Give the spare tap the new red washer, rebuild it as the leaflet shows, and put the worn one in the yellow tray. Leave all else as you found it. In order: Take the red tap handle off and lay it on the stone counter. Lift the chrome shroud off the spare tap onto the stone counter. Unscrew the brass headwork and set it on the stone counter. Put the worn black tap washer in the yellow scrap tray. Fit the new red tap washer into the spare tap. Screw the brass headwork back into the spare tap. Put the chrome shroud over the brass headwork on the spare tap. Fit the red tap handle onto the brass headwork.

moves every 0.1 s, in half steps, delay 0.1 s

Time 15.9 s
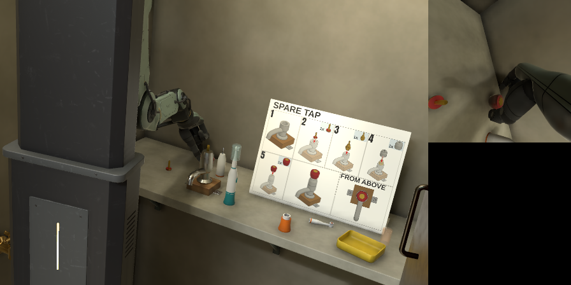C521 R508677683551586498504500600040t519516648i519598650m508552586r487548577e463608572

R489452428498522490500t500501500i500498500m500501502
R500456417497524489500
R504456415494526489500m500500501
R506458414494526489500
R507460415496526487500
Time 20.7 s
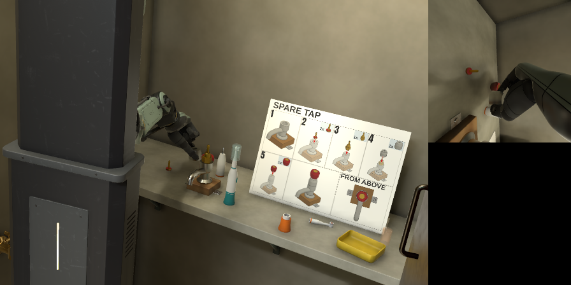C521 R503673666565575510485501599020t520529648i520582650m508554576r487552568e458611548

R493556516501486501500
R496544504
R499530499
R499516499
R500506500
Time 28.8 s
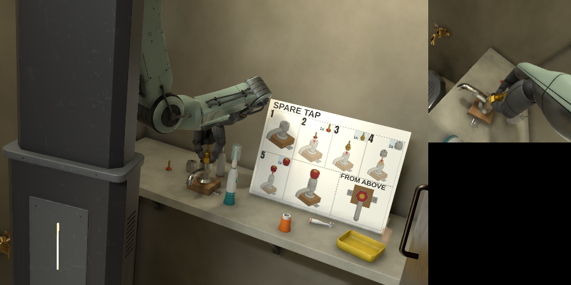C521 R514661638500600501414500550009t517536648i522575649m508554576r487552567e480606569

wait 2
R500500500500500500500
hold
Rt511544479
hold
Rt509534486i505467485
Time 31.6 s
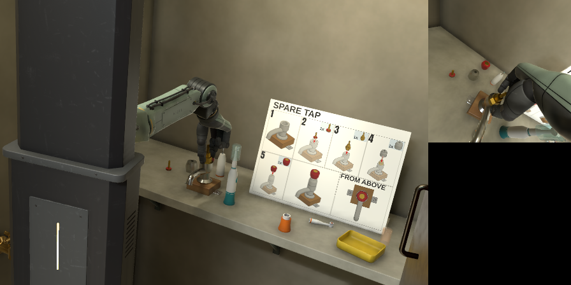C521 R515661638500600500553500585023t519527649i520585650m508553589r487549580e451610541

R499498499500550497500
R500500500499552499500
R500500500500554500500
R500500500500556500500
R500500500500558500500
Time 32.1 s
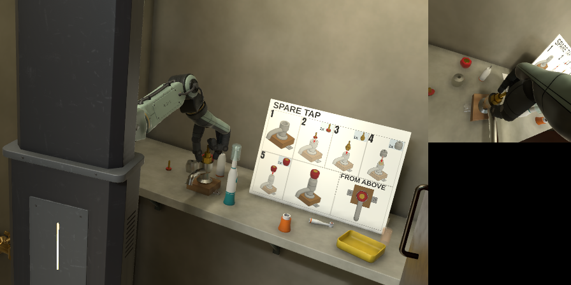C521 R515661637500600500587500549023t519527649i520585650m508553589r487549580e454610541

R500500500500562500500
R497500500497568500500
R497502500497576500500
R499502501499582501500
R499500501499576501500
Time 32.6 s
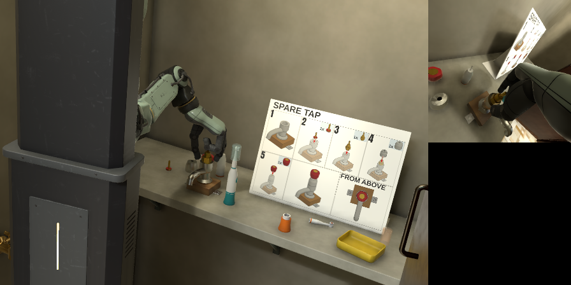C521 R515661637501600501599499488023t519527649i520585650m508553589r487549580e459611554

R499498501497562503500
R500500500497538503500
hold
R499500499499504501500
hold
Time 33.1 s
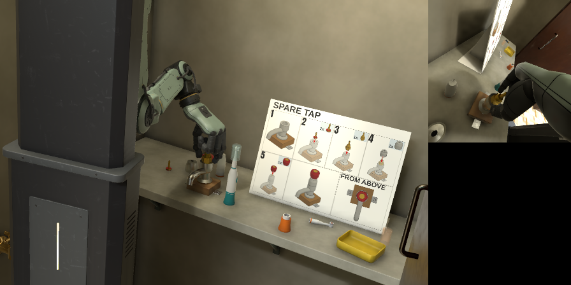C521 R515661637500600500583500445023t519527649i520585650m508553589r487549580e463609568

hold
R500500500499498501500t500503500i500497500
R500500500t500505500i500496500
R500500500500496500500i500495500
Rt500504500i500495500
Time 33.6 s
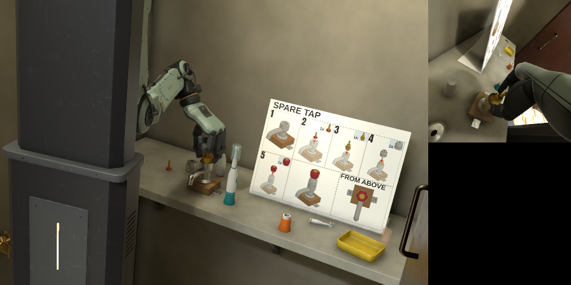C521 R514661637500600499583500445019t519530649i520583650m508553589r487549580e463609568

R499500499500498500500t500504500i501495500
R500500500500498500500i501495500
R500500500500496500500t500504500i501495500
Rt500499500i500495500
R500500500500498500500t501507498i501493498m500500499r500500499
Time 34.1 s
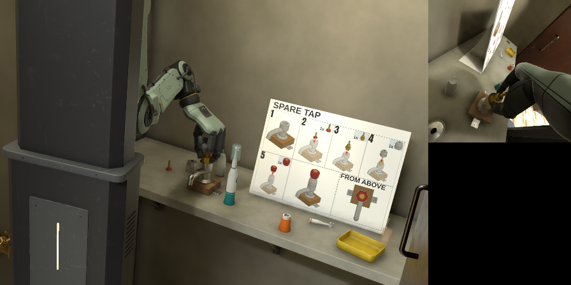C521 R514661637500600499585500448012t520534649i521577650m508553589r487549580e463609567

R500500500500496500500t502522493i503480492m500500497r500500497
R500500500500484500500t504535487i506468486m500500496r500500496
R501500501500466500500t504536486i506467485m500500496
R501500501503446500500t504536486i507467485m500500496r500500497
R500498500503426500500i506466485m500500496r500500497
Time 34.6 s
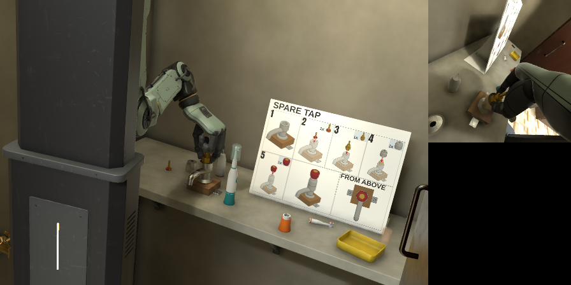C521 R514661637500600499592500460008t519536648i521574649m508553586r487549576e462610563

R500498500500420500500m500500496r500500497
R501500501500424500500m500500496r500500497
R501500501501430499500m500500496r500501497
R500500500503438500500
R499500501503444500500t508535486m500500497r500501497
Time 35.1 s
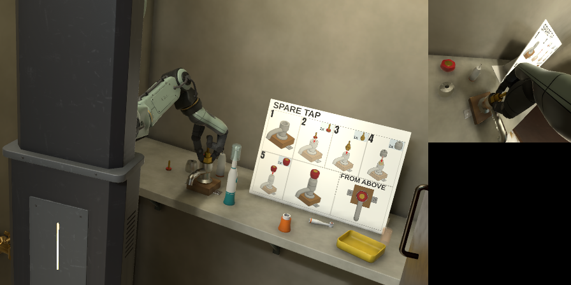C521 R515661637500600499596500528008t517537648i523574650m508553579r487549571e456610545

R499500501503446500500
R499500501501446501500
R499500501500448500500m500501499r500502498
R499500501500450500500
R499500501500450500500t509535485
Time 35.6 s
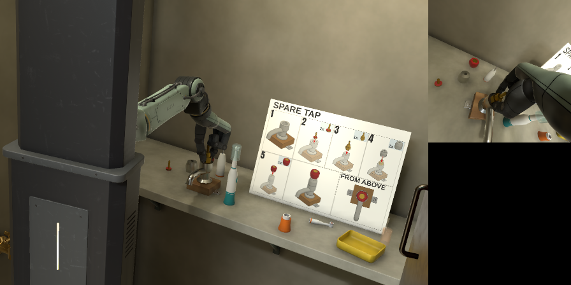C521 R515661637500600500569500572008t517537648i523574650m508553576r487550568e452610540

R499500501500450500500
R499500501501448501500
R499500501501448501500
R497500503500446500500
R497500503499440501500
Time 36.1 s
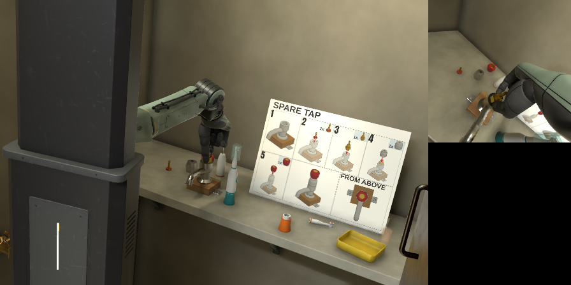C521 R515661638501600501528499596008t518537648i523574650m508554576r487552567e453610544

R496500501499436501500t510536486i504467485
R496500501499430501500
R496500501499422501500
R496500501499416501500
R494500500499412501500
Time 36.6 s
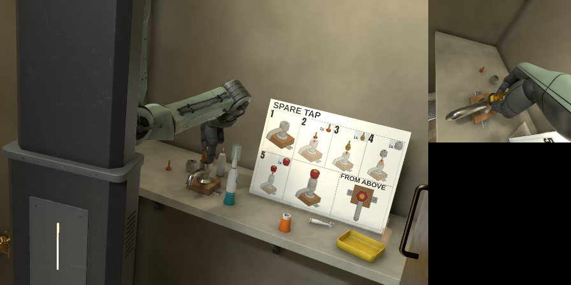C521 R515661638501600501465499594009t521536648i521574650m508554576r487552567e465610555

R494500500496418501500
R496500499496434501500
R496500499499456501500
R494500497499480501500t504536485
hold
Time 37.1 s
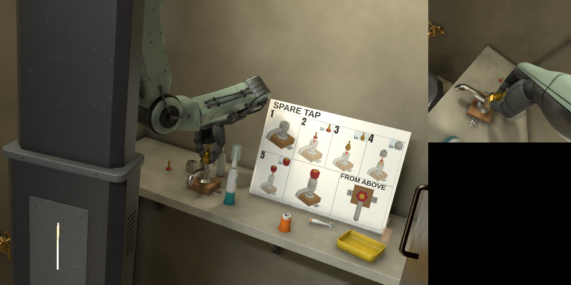C521 R515661639501600501415500552009t523536648i521574650m508554576r487552567e479607569

R497500497
hold
R499500499500500500500
hold
hold
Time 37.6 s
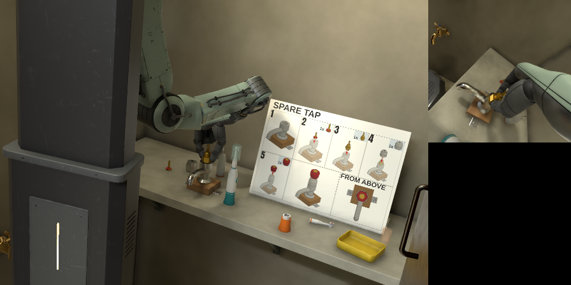C521 R515661639500600501413499550009t522536648i521574650m508554576r487552567e480606570

hold
R500500500500500500500t503536485
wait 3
R499500499499502501500t502527490i505474490
R496500499497504500500t500510498i501491498
R496500499497504500500t501500500i499500500
R497500497t501499500i498501500
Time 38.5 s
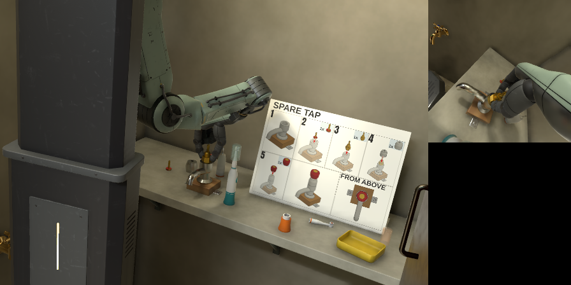C521 R515661639500600501414500551010t521536648i522575650m508554576r487552567e480606569

R497500497500502500500
R499500499500508500500t501500499i500501499
R500500500500524500500t501498499i500503499
R500500500500544500500t500494500i499507500m500499503r500498504
R501500499500566500500t500492500i499508500m500497505r500497507
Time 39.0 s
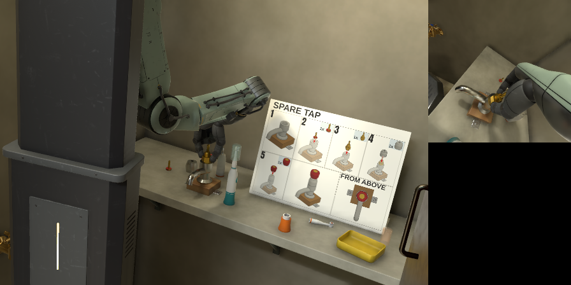C521 R514661638500600500422500562015t521532648i521578649m508554576r487552567e476608566

R501500499501584499500t498495501m500498509r500497509
R501500499501586499500i500502500m500499509r500499507
R499500499501582499500t499501500m500501507r500500505
R500500500501576499500m500500503r500500503
R500500500501566499500m500501503
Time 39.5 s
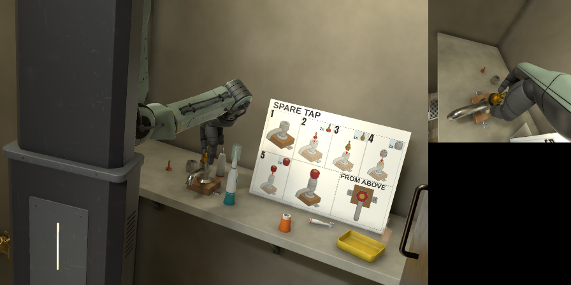C521 R515661638499600499485501599023t520526649i520585650m508552587r487549578e459611551

R501500499501562499500r500500501
R501500499501558499500
R500498500500554497500
R500498500500552497500
R500500500501550499500
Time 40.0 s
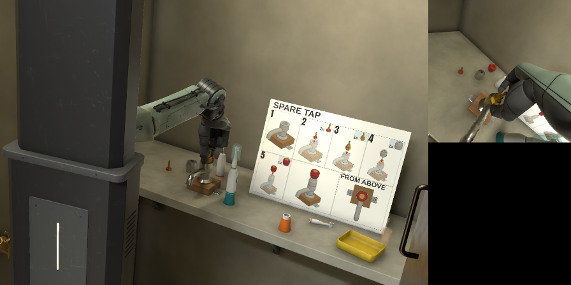C521 R515661638499600500536501593022t520527648i520585650m508552589r487549579e452610544

R499500499501550499500
R500500500500550497500
R500500500499550499500
R500500500500552500500
R500500500500554500500
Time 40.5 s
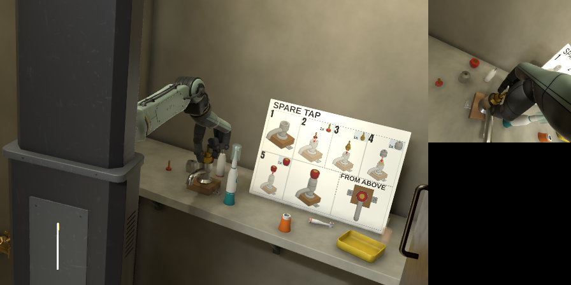C521 R515661637500600500575500566022t520527648i520585650m508552589r487549579e452610540

R500500500500554500500
R500500500500556500500
R497500500497564500500
R497500500497570500500
R499500501499576501500
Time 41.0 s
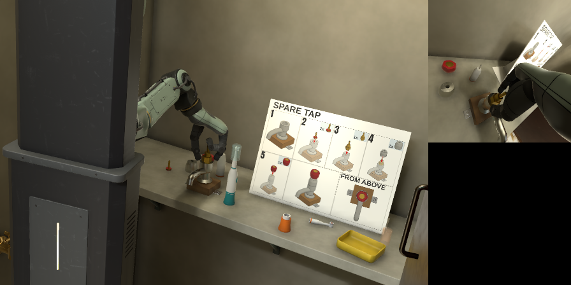C521 R515661637500600500599499510022t520527648i520585650m508552589r487549579e458611550

R499502501499582501500
R499500501499582501500
R499500501499570501500
R499500501497550503500
R499500499497526503500
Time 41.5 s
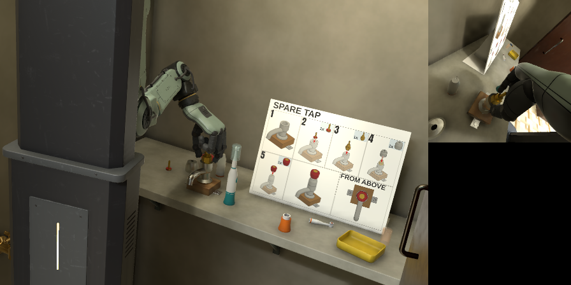C521 R514661637501600501585500448022t520527648i520585650m508552589r487549579e462609566

hold
hold
hold
Rt500502500i500499500
R501500501500498500500t499504500i500496500
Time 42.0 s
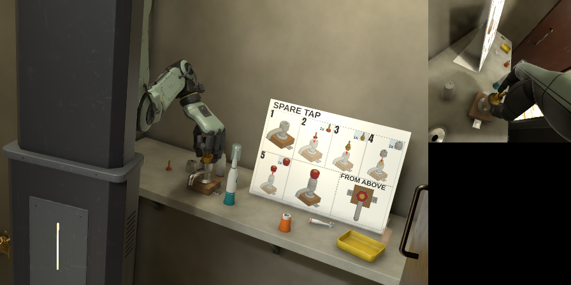C521 R514661637500600500579500438022t520527648i520585650m508552589r487549579e464608570

R500500500500496500500
Rt500504500i500496500
R500500500500496500500t500503500i500496500
Rt500503500i500496500
R500500500500498500500t500503500i500496500
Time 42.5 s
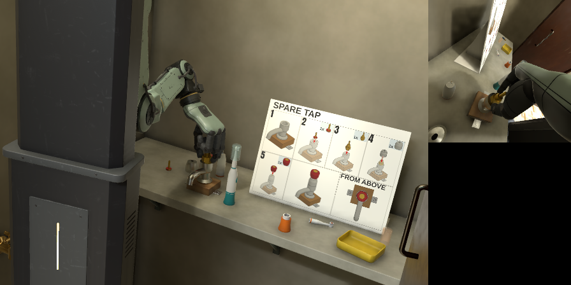C521 R514661637500600500580500441015t520532648i520580650m508552589r487549579e463609569

R500500500500498500500t500504500i501496500
R500500500500496500500t500499500i501496500
R500500500500494500500t500500499i500499500
R500500500500478500500t501513496i501487496m500500498r500500499
R500500500500456500500t503528491i504474490m500499496r500500496
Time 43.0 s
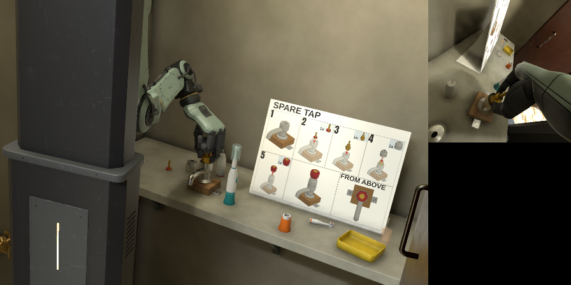C521 R514661637500600500582500443012t519533648i521577650m508552590r487549579e463609568

R500500500500434500500t504536486i507466484
R501498499500420500500m500500496r500500496
R501498499503420500500i507466485m500500496r500500497
R500498500503426500500m500500496r500500497
R500498500501430499500m500500496r500501497
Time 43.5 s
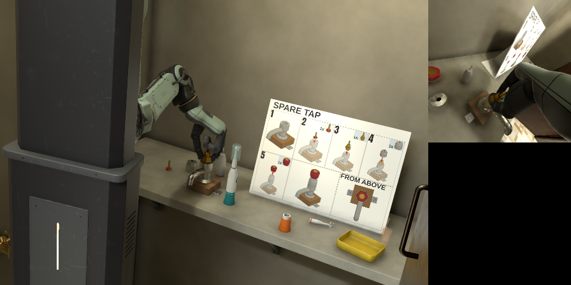C521 R515661637500600499600500508008t520537648i521575649m508552583r487549574e457611548

R501498501501436499500
R501500501503442500500m500500496r500501497
R500500500503444500500
R500498500503448500500m500501497r500501497
R501498501500450500500
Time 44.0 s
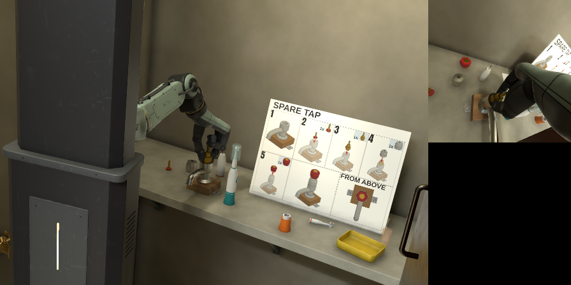C521 R515661637500600500582500557008t520537648i521575650m508552578r487550570e453610540

R501498501500450500500
R499498501501450501500m500501499r499501499
R499500501501448501500
R500500503500448500500
R499498501500448500500
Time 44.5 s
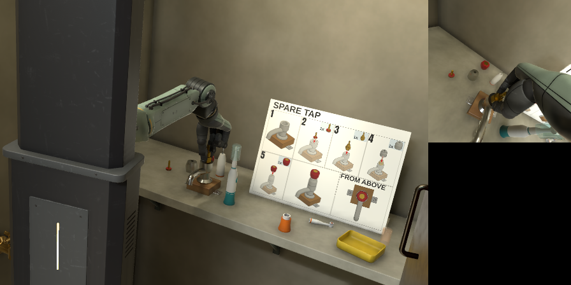C521 R515661638500600500541500591008t519537648i521575650m508554576r486551567e452610543

R499498501500444500500
R499500501500440500500
R499500501499436501500
R499500501499430501500
R499500501499424501500
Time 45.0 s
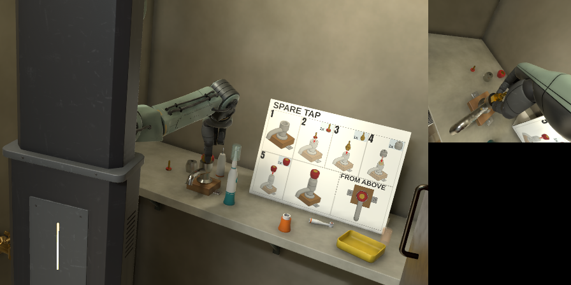C521 R515661638501600500492500600008t519537648i521575650m508554576r486552567e458611550

R499500501499416501500
R497500503499410501500
R496498501499418501500
R497498500499434501500
R497498500497458500500
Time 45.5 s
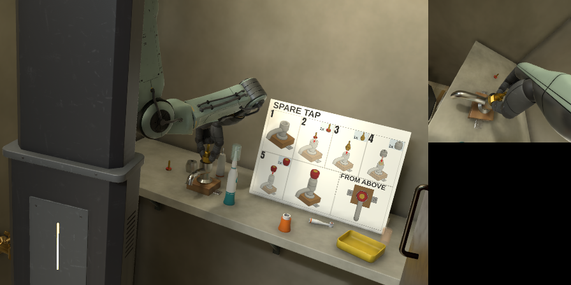C521 R515661638500600501425499566009t519537648i521575650m508554576r486552567e476608565

R497498500497482500500
hold
hold
R497500500t503527491i505474490
R497500500497502500500t501509498i502491498
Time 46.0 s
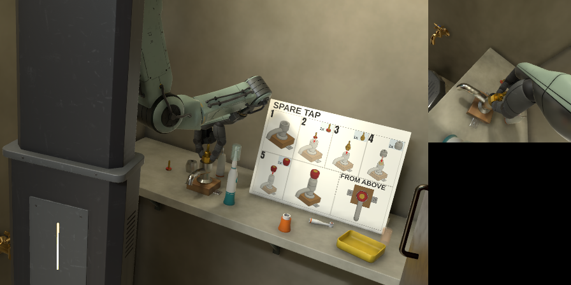C521 R515661638500600501414500550009t520537648i521575650m508554576r486552567e480606569

R497500500500504500500t500499500i500501500
R497500500500504500500
R499500499i499501500
R499500499500506500500t501500500
R500500500500522500500t501498500i499503500
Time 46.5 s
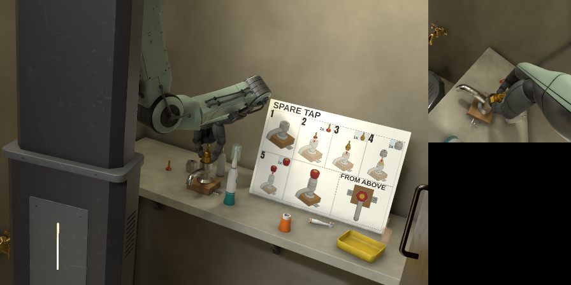C521 R514661638500600501415500552013t519534648i521576650m508554576r486552567e479606569

R500500500500542500500t501494500i499507500m500499503r500499503
R499500499500564500500t501492500i499508500m500497505r500499506
R500500497500582500500t500495500m500499509r501499506
R501500499500586500500m500499508r501499507
R501500499501584499500t500501500m499501507r500499506
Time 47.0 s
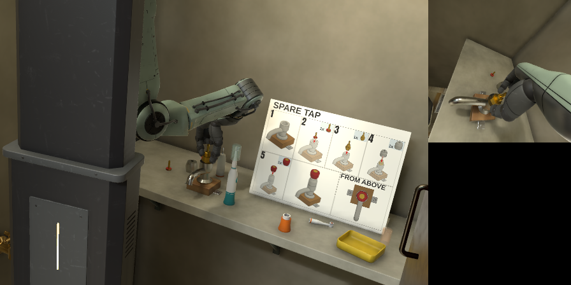C521 R514661638500600500448500585023t520526648i520585650m508552581r486550573e470609560

R500500500501576499500m499500503r500498505
R500500500500570497500m500500503
R501500499500566497500m500501502
R500500497501558499500m500501502
R500500497501554499500
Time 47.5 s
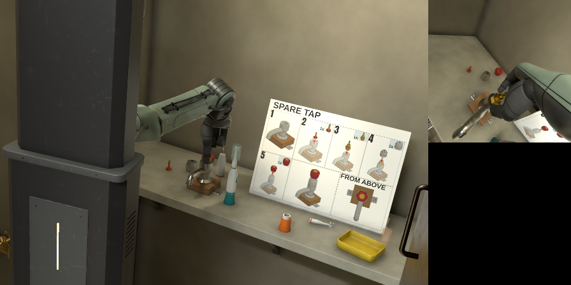C521 R515661638499600499516501599022t520527648i520586650m508552589r487548579e455611547

R500500500500552497500
R500500500500550497500
R500500500500550500500
R500500500500550500500
R500500500499550499500
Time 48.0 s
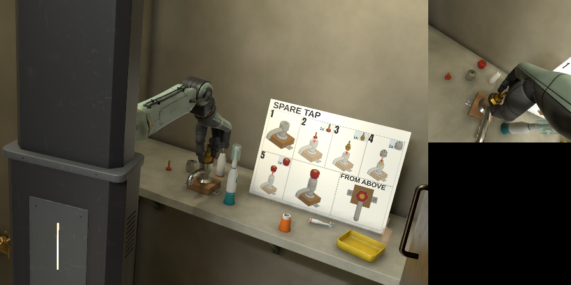C521 R515661637499600500561500579023t520527648i520586650m508553589r487548579e451610540

R499500499500552497500
R500500500501554499500
R500500500500554500500
R500500500499558501500
R499500501499564501500
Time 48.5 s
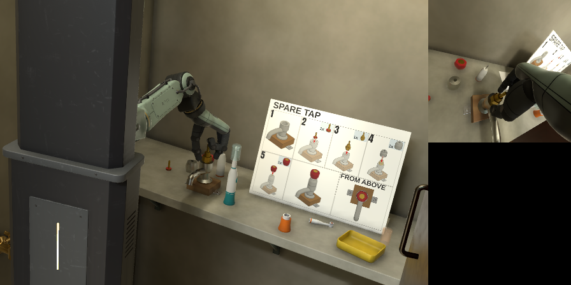C521 R515661637500600501592500540023t520527648i520586650m508553589r487548579e455610542

R499500501497570500500
R499500501497576500500
R497500500499580501500
R499500499499570501500
R500500500499554501500
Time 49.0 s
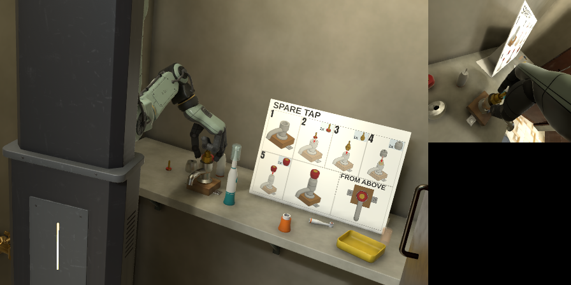C521 R514661637501600501596500473023t520527648i520586650m508553589r487548579e460610558

R499500501499532501500
hold
hold
hold
R500500500499498501500i500498500
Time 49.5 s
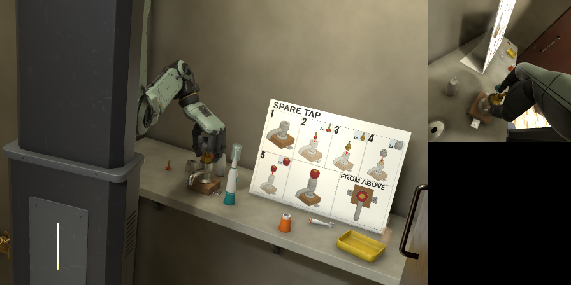C521 R514661637501600500586500449023t520527648i520586650m508553589r487548579e462609566

Rt499504500i500495500
R500502500500496500500
Ri501495500
R499500499500498500500t500503500i500495500
R500498500500498500500t500503500i500495500
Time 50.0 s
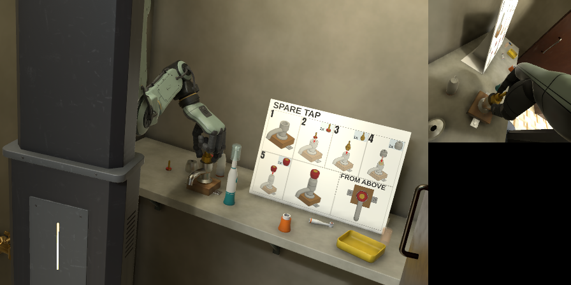C521 R514661637500600500587500451017t519531648i520581650m508553589r487548579e462609566

R500500500500496500500t500503500i500495500
Rt500503500i501494500
R500500500500498500500t500503501i500499500
R500500500500494500500t500505499i501493498
R500500500500478500500t502519495i503479493m500500497r500501498
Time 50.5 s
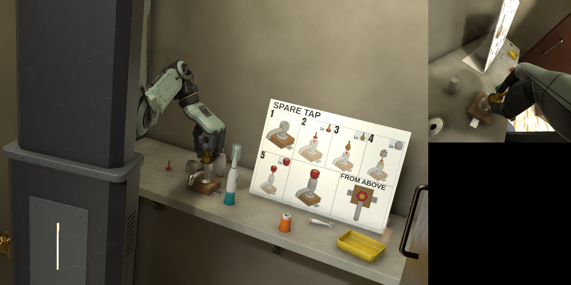C521 R514661637500600500588500453012t519534649i521576651m508553590r487548579e462609565

R500500500500458500500t503531488i506467486m500499496r500500496
R501500501500438500500t504535485i507463483
R501500501500424500500t504536485i507463483m500500496r500500497
R500498500503422500500m500500496r500500497
R500498500503430500500m500500496r500500497
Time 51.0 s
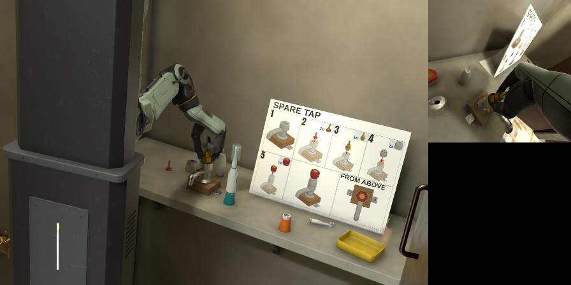C521 R515661637500600499600500496008t519536648i521574650m508552585r487548575e459611553

R500500500503436500500t505535486m500500496r500501497
R500500500503440500500m500500496r500501497
R500498500500446500500
R499500501500448500500m500500497r500501497
R499500501501448501500
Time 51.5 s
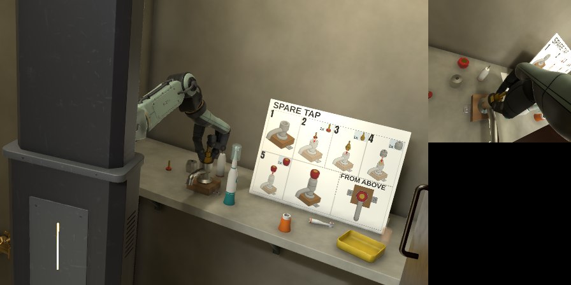C521 R515661637500600499584500554008t519536648i521574650m508552579r487549571e453610541

R499500501501450501500m500501498r500501498
R499500501501450501500
R499500501500448500500t507535486m500501499r500501499
R499500501500448500500
R499498501500448500500
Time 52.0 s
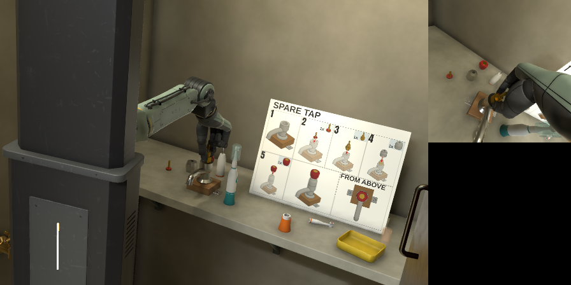C521 R515661638501600500549500587008t518536648i521574650m508553576r486551568e451610541

R499500501500446500500
R499500501499442501500
R497500500499438501500
R497500500499432501500
R497500500499424501500
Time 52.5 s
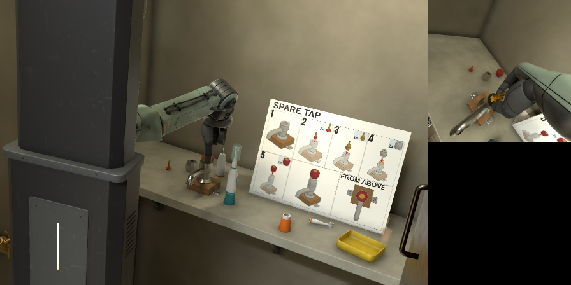C521 R515661638501600501491500600009t519536648i521574650m508554576r486551568e460611552

R497500500499418501500
R497500500499414501500
R497500500499416501500
R497500500499430501500
R497498500499450501500
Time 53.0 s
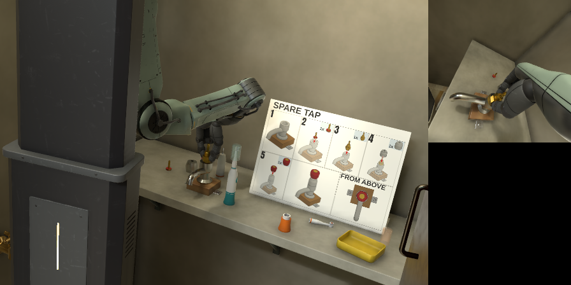C521 R515661638500600501428500569009t519536648i521574650m508554576r486551568e475608564

R499498499499474501500
hold
hold
Rt504526491i504474490
R499500499499502499500t501508498i501492498
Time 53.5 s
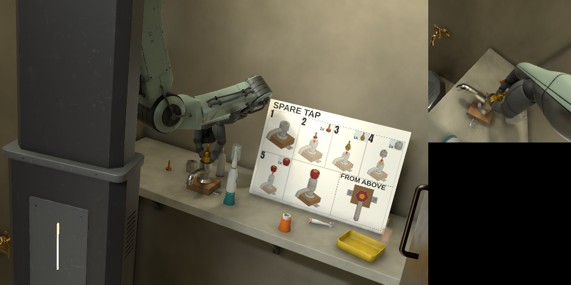C521 R515661638499600501414499550009t519536648i521574650m508554576r486551568e480606570

R499500499499504499500t501500500i501500500
Rt501499500i501501500
R499500499500504500500i500501500
R499500499500508500500t501500500
R500500500500522500500t501498500i499503500
